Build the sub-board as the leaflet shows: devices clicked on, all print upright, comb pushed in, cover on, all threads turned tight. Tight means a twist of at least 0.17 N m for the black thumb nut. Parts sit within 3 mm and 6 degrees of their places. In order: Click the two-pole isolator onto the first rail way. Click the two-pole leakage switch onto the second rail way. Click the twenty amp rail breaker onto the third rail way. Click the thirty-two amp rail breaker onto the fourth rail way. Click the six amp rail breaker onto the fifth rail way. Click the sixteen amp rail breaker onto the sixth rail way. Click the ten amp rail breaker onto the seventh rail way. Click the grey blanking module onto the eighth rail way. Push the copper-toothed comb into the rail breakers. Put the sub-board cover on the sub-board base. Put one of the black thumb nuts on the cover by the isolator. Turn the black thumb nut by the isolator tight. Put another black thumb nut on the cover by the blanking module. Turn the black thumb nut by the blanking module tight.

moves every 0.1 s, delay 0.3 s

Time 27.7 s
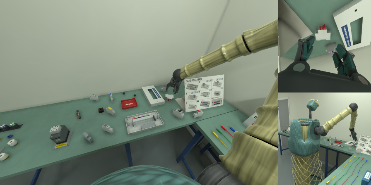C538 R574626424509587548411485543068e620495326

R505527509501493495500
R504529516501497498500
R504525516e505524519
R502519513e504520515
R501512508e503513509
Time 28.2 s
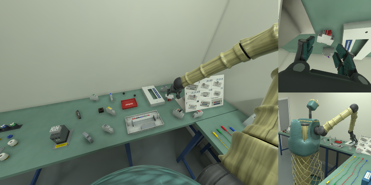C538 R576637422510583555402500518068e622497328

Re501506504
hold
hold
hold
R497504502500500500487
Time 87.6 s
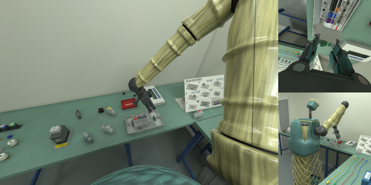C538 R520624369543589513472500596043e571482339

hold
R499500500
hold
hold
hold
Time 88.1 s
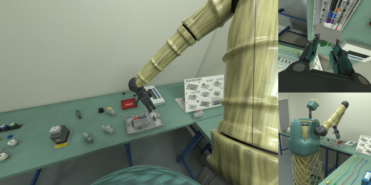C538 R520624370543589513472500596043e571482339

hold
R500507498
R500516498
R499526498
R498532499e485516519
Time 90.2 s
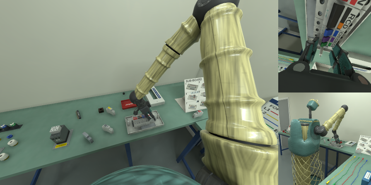C538 R519647369543589514471499596043e559494352

hold
R500495500
R500486500e508493492
R497472500e516486485
R494457500500499502500e523478476
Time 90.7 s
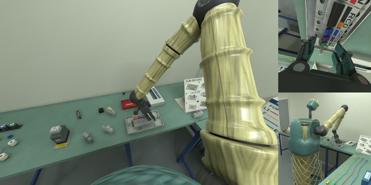C538 R519647369543590513471499596061e559494352

R479454502502495506507e523477475
R458465504504489511500e516486483
R443480504504484514500e505495493
R436489503504482515500e494499500
R434493496504482513500e484500504
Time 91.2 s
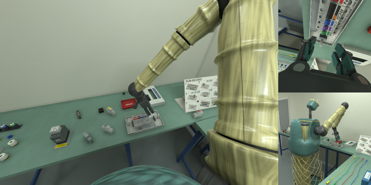C537 R515630370538591516468496595061e568485342

R435495489504482510500e475501505
R436497482503483508500e467500504
R437499477503483505500e461500503
R441501470502483502500e454499500
R445503463501483498500e449499496
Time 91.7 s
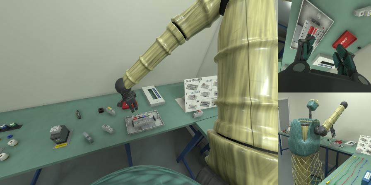C538 R482622368509595531443480579068e562483341

R450504458501483495500e443499492
R454506455502484491500e438500488
R459508455503485487500e432502483
R464512456504486484500e426506478
R473520467504488484500e432512481
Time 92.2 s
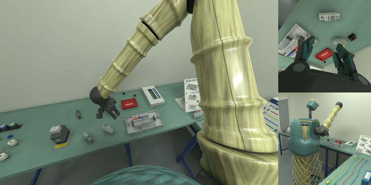C538 R452622351499594535421478557068e536482339

R485533485503492488500e444520492
R497536501501496493500e463522501
R503528508500498498500e481516505
R503516506e493509505
R502505503e499503503
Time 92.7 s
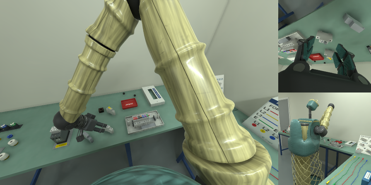C537 R436632332515589543407498536068e501487331

R500501500e500501501
hold
R500500500
R501502501
R501508502
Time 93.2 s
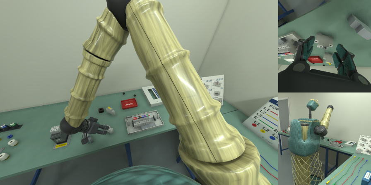C537 R437640334516589543406500535068e495492332

R502515504500499500487
R504522508
R504522509e492514508
R503517508e495512508
R502510505e497507504
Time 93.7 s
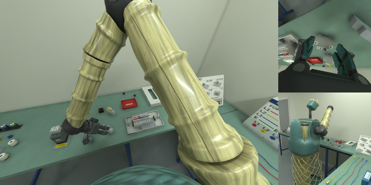C538 R437643335516589543406500534068e493494333

Re498502501
hold
hold
R501500500500500500479
hold
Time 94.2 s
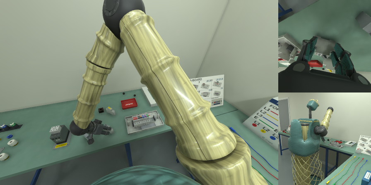C538 R438652339516589543406500534055e490499336

R500500500
hold
hold
hold
hold
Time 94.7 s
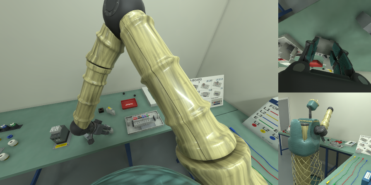C538 R439652339515589543406500534044e490499336

hold
R500491500
R500480500
R500463499e524479494
R500449500e534472493
R502440502500503503500e543467491
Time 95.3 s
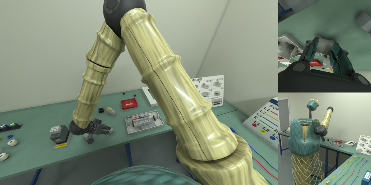C538 R439649339515589543406500534043e491498335

R506441505500509508500e550468491
R514456512499522518500e558475497
R521473520498534527500e562481501
R525486524497541531500e560487504
R526492524495543530500e556492504
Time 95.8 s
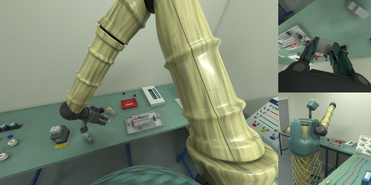C537 R440621340511590542410491543043e511482331

R527495524494543528500e552495502
R528495524493544525500e548497501
R530496525492545523500e544498499
R531497525491546521500e541499498
R533498523490546519500e539501497
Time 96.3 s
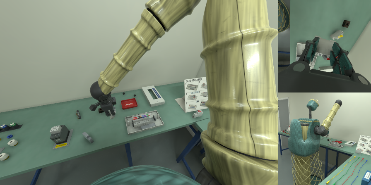C538 R454615353489594533481466592043e543476333

R534497522489547518500e539501496
R536498520488547517500e539502495
R538500518487546516500e539503494
R540501515486546515500e540505493
R542502511484546514500
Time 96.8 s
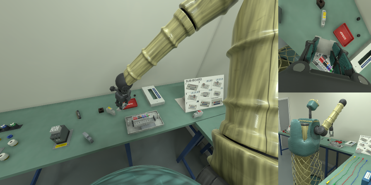C538 R472614367479594528568493573043e566476332

R543502508482546513500
R543503505480545512500e550515493
R543504502477544512500e558523494
R544505499475544512500e561528493
R544505495473543510500e562532490
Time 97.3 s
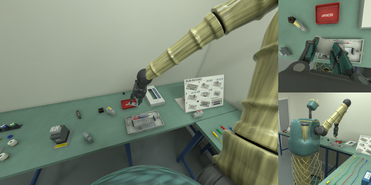C538 R495614374474595519596528491043e590479328

R542507492471541509500
R537515491471536507500
R530522492474529505500e535532499
R518524496484517503500
R507520499494506501500
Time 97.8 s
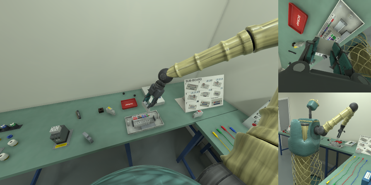C538 R516617373463593499555521419043e623495323

R500511499499501499500
hold
R499499499
hold
hold
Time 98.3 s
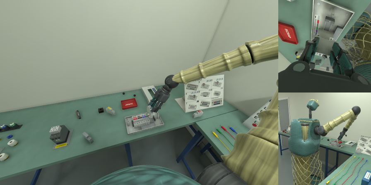C538 R525628370456589486528499404043e631505325

hold
R500506500501500501500
R502515501
R501525501e499513513
R499531500
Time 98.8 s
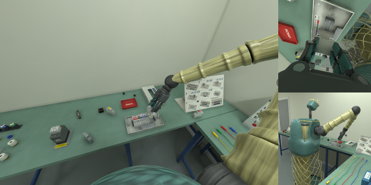C538 R525628371456589487529500404043e631505325

R498532499
R498529499
R499525499e495512515
R500521500
R499517500
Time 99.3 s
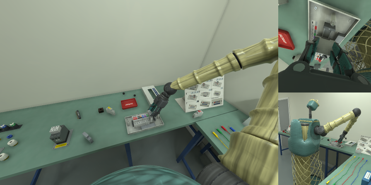C538 R525643371455588487529501404043e629510333

R498513499
R498513499
R499512499
R500506499
R502499500501501498500
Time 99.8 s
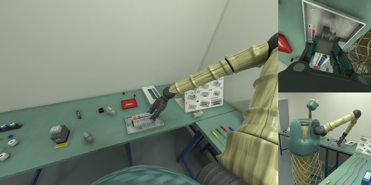C537 R525650372454588487529501404043e627516339

R502498500
hold
hold
R501488500
R501475500e503485486
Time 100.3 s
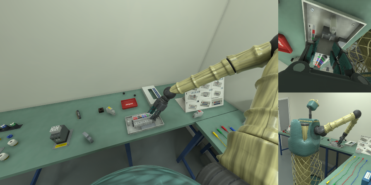C538 R525650371454588487529501404043e628515337

R502459500
R501454499
R500460500e511488477
R500471501e510495484
R500485501e506498491
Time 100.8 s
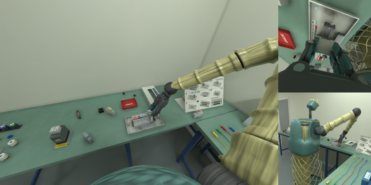C538 R526638371455589488528502404043e630510332

Re502500498
hold
hold
R499508499499500501500
R498517499499500502500
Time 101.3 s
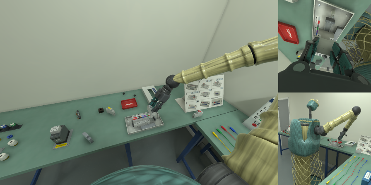C538 R526628371455589488528501404043e633506324

R497527500
R497533499
R498533499e492515519
R499530499
R500526499
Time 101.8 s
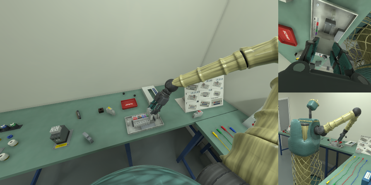C538 R525637371453588487528501404043e632510329

R499522499
R497517499
R497515499
R496515499
R497514499
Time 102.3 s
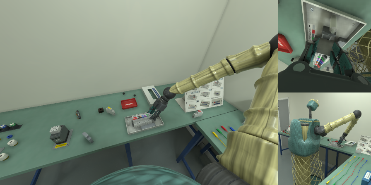C538 R525650371453587487528501404044e628516338

R498506499e490496505
R500499500
R500497500
hold
hold
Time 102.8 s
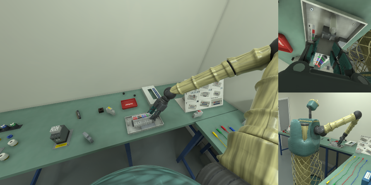C538 R525650371451586486528501404043e631519338

R499498500500500498517
hold
hold
hold
R500495500
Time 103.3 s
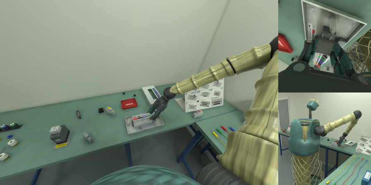C538 R525650371453587487528501404057e629517338

R500487500
R500473500
R501456500e513484474
R510450507497504498507e514482470
R525457518492510494500e506480475
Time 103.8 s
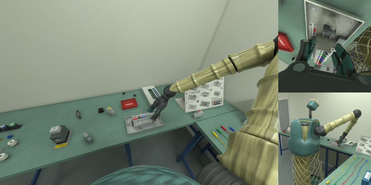C538 R525646371454588487528500404061e629514336

R538470529488515490500e497480483
R547483533486518487500e488480492
R553490529486520485500e483479496
R558494521486522484500e479477497
R561496513486523483500e477476497
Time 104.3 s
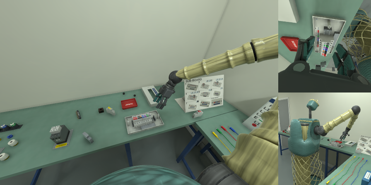C538 R538625380460590483511487402068e633504323

R564497507487524482500e474475497
R564498501488524480500e471474498
R564500494489525478500e467475501
R564502490490526477500e463477505
R563504488491527476500e460481510
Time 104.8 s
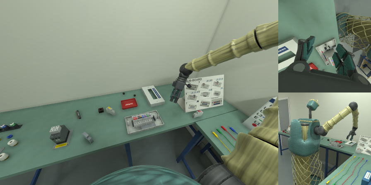C538 R570622389479594473463466413068e623492320

R563507490492526476500e458488518
R564509497493525476500e459497526
R559515499495523477500e455505536
R548525496497518481500e445512544
R533528492498511487500e453516540
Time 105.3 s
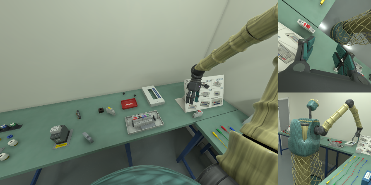C537 R605624385501593462416480449068e606483323

R516523491499504493500e476514525
R506515492500501497500
hold
hold
R499500500
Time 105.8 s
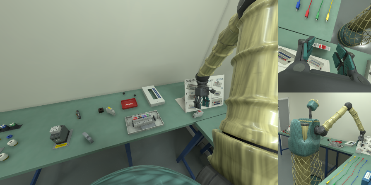C538 R624635382513589456404499471068e586488340

hold
hold
hold
R500499499
hold
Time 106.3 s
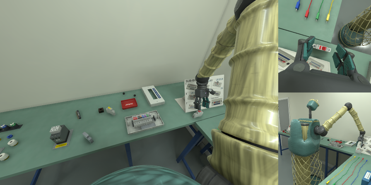C538 R624637381513589456404500471068e585489342

hold
hold
R501505498
R503511495500500500487
R504518492
R504522490
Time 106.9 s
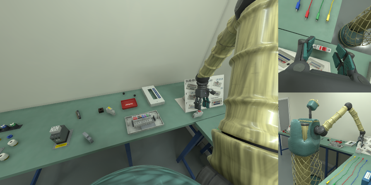C538 R624637381513589457404500471068e585489341

R503520491e507509506
R502514493
hold
R499501498
hold
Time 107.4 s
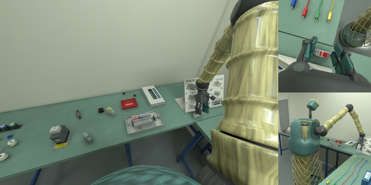C538 R626647377513589456404500471055e588494345

R499500499500500500479
hold
hold
R500499500
hold
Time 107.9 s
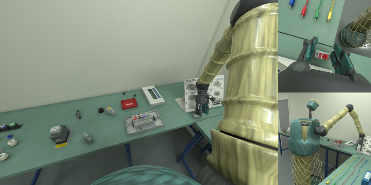C538 R626648376513589456404500471045e588494346

hold
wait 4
R498499500
hold
R499498500
hold
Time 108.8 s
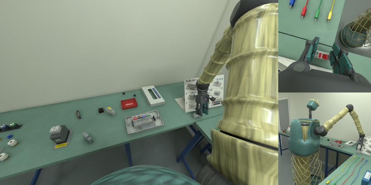C538 R626648376513589456404500471043e588494346

hold
R499490500
R499479500
R499461499e494476479
R498446499501499500500e478469476
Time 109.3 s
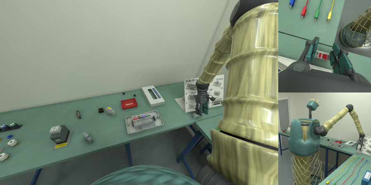C538 R626647376513589456404500471043e588494346

R489440502502495501500
R475444506502489502500
R458461510503480503500e477470469
R446480514505473505500e480477475
R439490517505470504500e478483481
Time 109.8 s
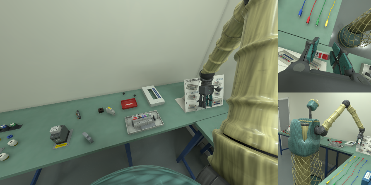C538 R623623377514590460406499466043e580481334

R437493519504470503500e477487486
R436496517504470502500e475491490
R436497514503470501500e472492491
R436499508502471500500e468493491
R435501502502472499500e464493491
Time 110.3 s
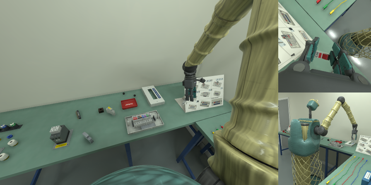C538 R592614385526594477436499423043e566469322

R435503495501473498500e460494489
R436504489500474497500e457495487
R439505481500474496500e453496483
R442507475500475496500e451496480
R448509471499478495500e455499481
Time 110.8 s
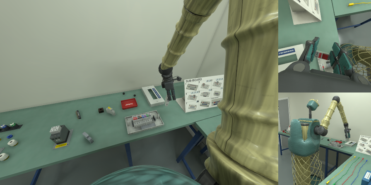C538 R557614386537593497485502401043e546465317

R457511473498481495500e465502485
R474515483499488497500e475505496
R489518493500495500500
R498512498
hold
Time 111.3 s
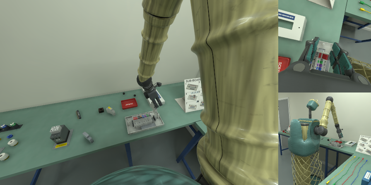C537 R530619373544589512526500404043e520464307

hold
hold
hold
R500501501
hold
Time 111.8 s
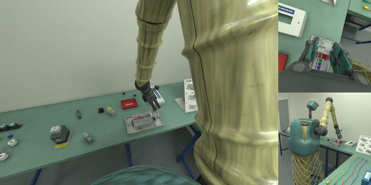C537 R529623372543589513528501404043e515466309

R500500500
hold
hold
R500507500499500500500
R500516499
R500527499
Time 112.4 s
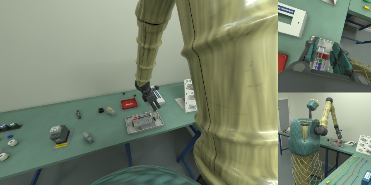C538 R529624372543589513528501404043e515466309

R498533499e476522521
R498533499
R499531500
R500527500
R500523499
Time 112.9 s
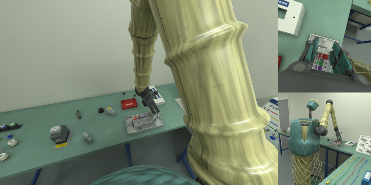C538 R529636372543589512528499404043e508473316

R501518500
R503517499e490514510
R503518499
hold
R501510498
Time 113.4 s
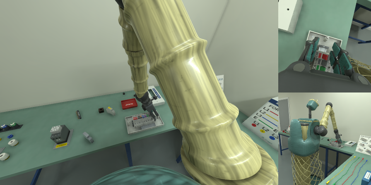C537 R529646373543589512528500404044e499483324

R500504497
R500503497
hold
R500503498
hold
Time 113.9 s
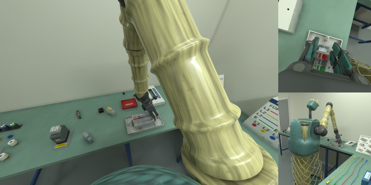C537 R528646372543590512528500404043e499482323

hold
R500498500
R500497500
hold
hold
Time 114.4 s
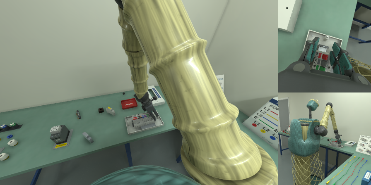C538 R528647372543590512528500404043e498482323

hold
R500490500
R500478500
R501464499e532472481
R502455499e540468476
R502461500
